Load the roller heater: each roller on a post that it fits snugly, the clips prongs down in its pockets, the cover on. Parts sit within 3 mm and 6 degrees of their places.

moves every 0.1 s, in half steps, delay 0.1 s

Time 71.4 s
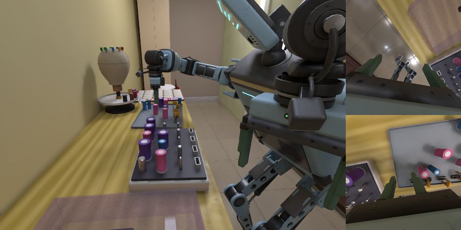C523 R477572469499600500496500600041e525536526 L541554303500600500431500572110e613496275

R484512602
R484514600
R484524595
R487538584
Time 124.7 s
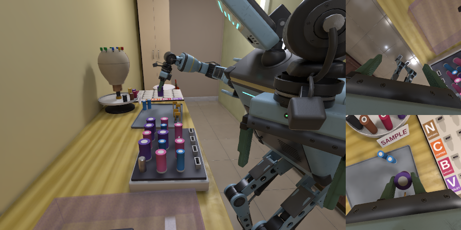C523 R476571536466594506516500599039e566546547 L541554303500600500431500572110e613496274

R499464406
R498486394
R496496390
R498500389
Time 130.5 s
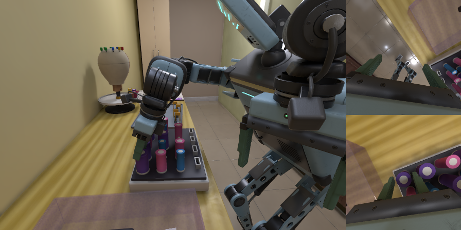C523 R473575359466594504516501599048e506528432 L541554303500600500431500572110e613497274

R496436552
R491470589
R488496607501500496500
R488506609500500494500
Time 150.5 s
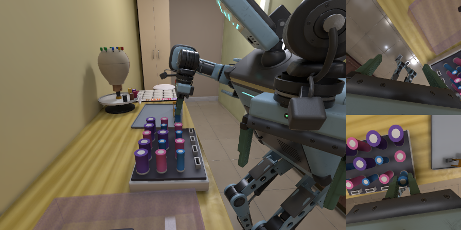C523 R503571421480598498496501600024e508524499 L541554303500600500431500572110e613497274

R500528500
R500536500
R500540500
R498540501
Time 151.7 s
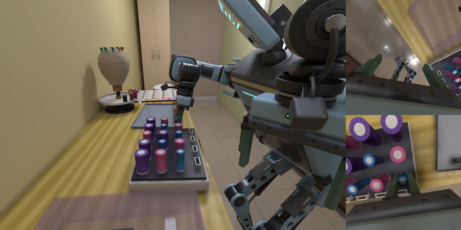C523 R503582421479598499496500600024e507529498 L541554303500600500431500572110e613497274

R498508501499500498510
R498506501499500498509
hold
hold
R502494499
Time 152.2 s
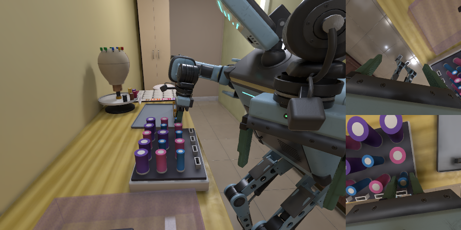C523 R502583421480598499496500600033e507529499 L541554303500600500431500572110e613497274

R500474500
R500448500
R501422504
R500410513500500500487e517456507
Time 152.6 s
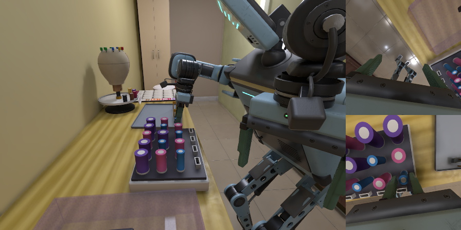C523 R502577421480598499496501600033e507527499 L541554303500600500431500572110e613497274

R499438549501502497500e529478543
R499480589501506496500e543512583
R499508608499510492500e553532594
R499518608499512490500e563532591
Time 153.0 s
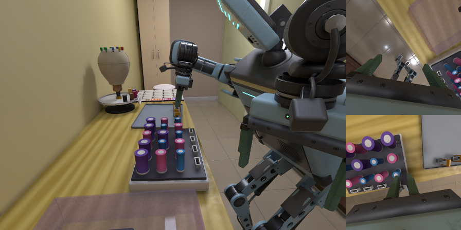C523 R502565432481598499498501600020e514523509 L541554302500600500431500572110e613497274

R498520606501512491500
R500520605501510491500
R500522605501512491500
R500522605499512492500
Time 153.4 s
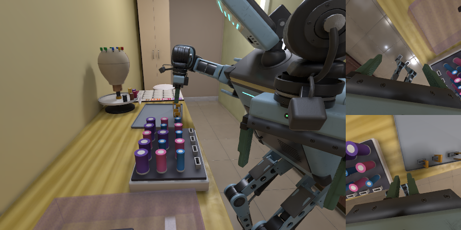C523 R502569456489599500507501600020e529531528 L541554302500600500431500572110e613497274

R500522605499512492500
R499524603501512489500
R498542593501510491500
R498558578500508494500
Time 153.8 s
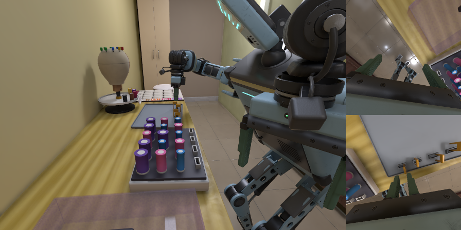C523 R502574480496600500516501599020e547540540 L541554303500600500431500572110e613497274

R501560548501506496500
R502552518
R499534504
R498514501
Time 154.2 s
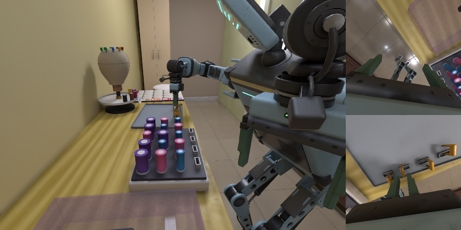C523 R502586491500600500520500598020e557544544 L541554303500600500431500572110e613497274

hold
hold
R501510497500510500500
R501520497500518500500
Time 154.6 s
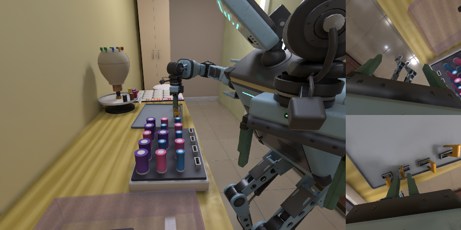C523 R502588491499600501520500598020e557544545 L541554303500600500431500572110e613497274

R500528500500512500500
R500532500
R500524500
R500516500
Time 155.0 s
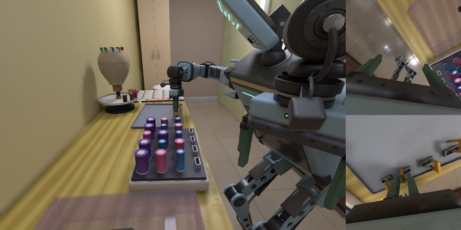C523 R502594491499600501529500596020e557544545 L541554303500600500431500572110e613497274

hold
hold
R500500500500500500480
hold
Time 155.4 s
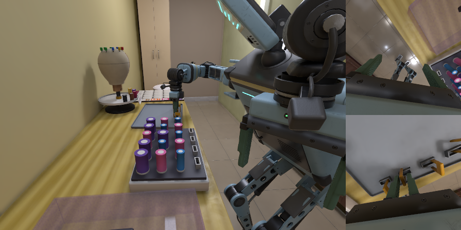C523 R502596491499600501528500596020e557544545 L541554303500600500431500572110e613497274

hold
hold
R500496500
R500474500
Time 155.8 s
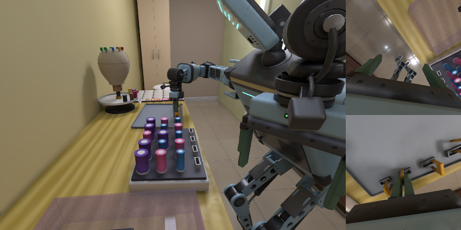C523 R502596491499600501529500596006e557544545 L541554303500600500431500572110e613497274

R500450500
R500422500
R500404500
R499396496
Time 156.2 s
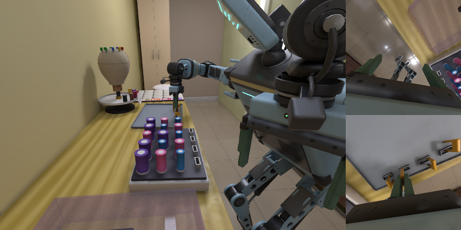C523 R502586491499600500529500596006e556543544 L541554303500600500431500572110e613497274

R502402487
R508430451500504500500e453474477
R511462415500510500500e440468471
R513486397498520501500e437466466
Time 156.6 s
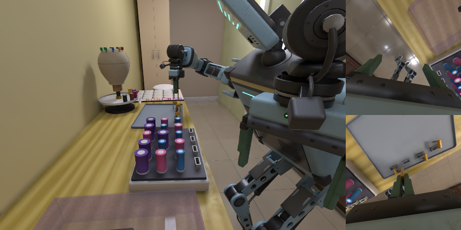C523 R503565486499600500530500595006e549539541 L541554303500600500431500572110e613496274

R514498393494528502500
R514500393492532502500
R514502393492534502500
R514502393492536502500e437466442
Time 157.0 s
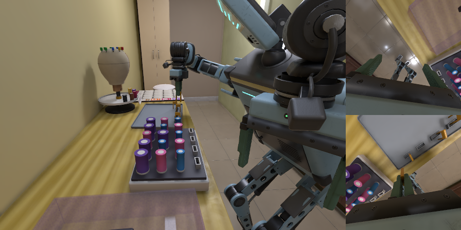C523 R506563463497600498547503588006e534532532 L541554303500600500431500572110e613496274

R514502393492534502500e439464433
R514500393493534504500e440462425
R514500393493536504500e442466418
R513500391492536502500e449462411
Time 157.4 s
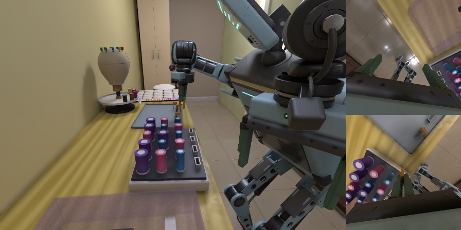C523 R509564439494600495568508572006e520524517 L541554303500600500431500572110e613497274

R512502393492534502500
R513500395492534502500
R515500395492534502500
R512500393493534504500e479466393
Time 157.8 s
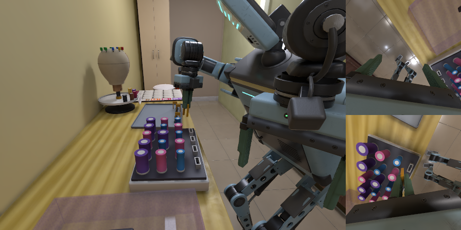C523 R512564415490599492585513551006e509516496 L541554303500600500431500572110e613497275

R512500393493534504500
R512500393493534504500
R513500395492534502500
R513500395492534502500e511478391
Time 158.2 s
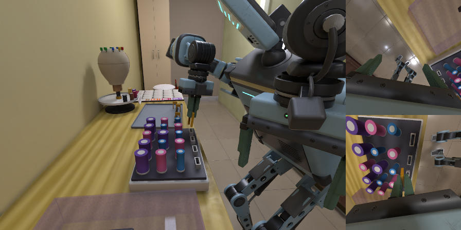C523 R515564391485598491595517527006e506510471 L541554303500600500431500572110e613496275

R513506397493534504500
R511532410495526504500
R509558430494518502500
R504564459496510501500
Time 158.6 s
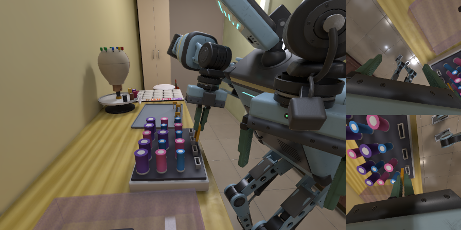C523 R518567369481598491598520503006e508508449 L541554302500600500431500572110e613497275

R500554485
R499532498
R501514502
hold
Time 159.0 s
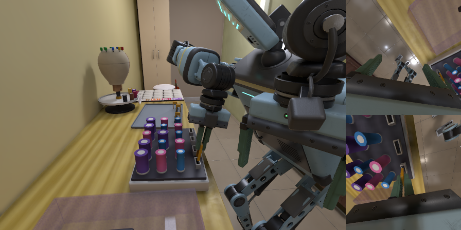C523 R518578364480597490598520498006e508513442 L541554303500600500431500572110e613497274

hold
R500500500
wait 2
R500502500
R499504498
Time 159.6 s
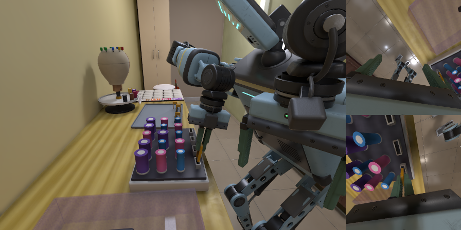C523 R518578364480597490598520498006e507513442 L541554303500600500431500572110e613497274

R500508500
R501510502
R503506503
R504502507
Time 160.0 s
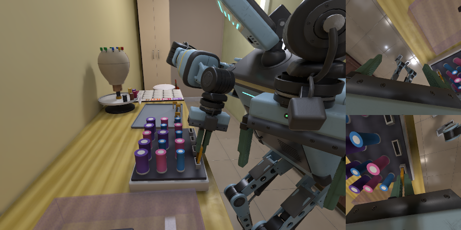C523 R519580364480597490598520498006e507514442 L541554303500600500431500572110e613497274

R504504507501500497500
R501506504503500491500
R500508500508500485500
R500510500510500484500
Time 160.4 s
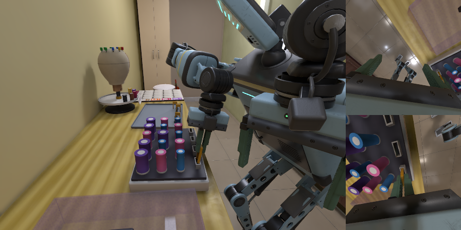C523 R518580364483598491598517499006e507515443 L541554302500600500431500572110e613497274

R500510500508500487500
R499510498506500487500
R497508499508500485500
R499508498506500487500
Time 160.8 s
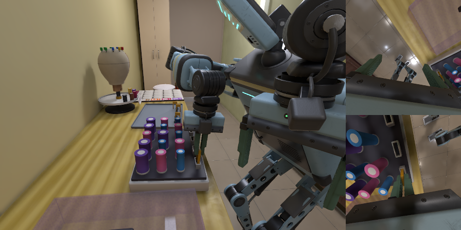C523 R517582364492600496600508499006e506518441 L541554303500600500431500572110e613497274

R499510498504500492500
R499512498502500493500
R499510498503500495500
hold
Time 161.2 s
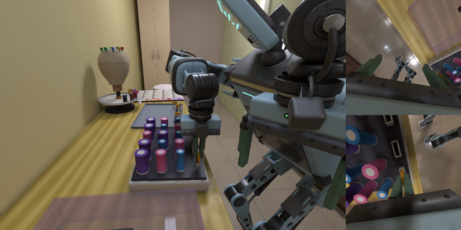C523 R517584364499600499600501499006e505521440 L541554303500600500431500572110e613497274

hold
R500500500
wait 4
R500500500500500500511
hold
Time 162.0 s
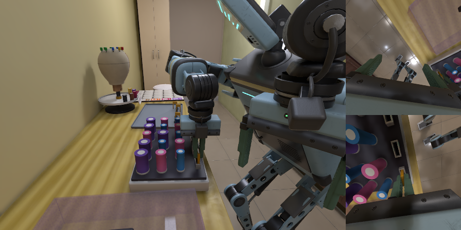C523 R517584364499600500600501500006e505522439 L541554303500600500431500572110e613497274

hold
hold
R499488498
R499464498
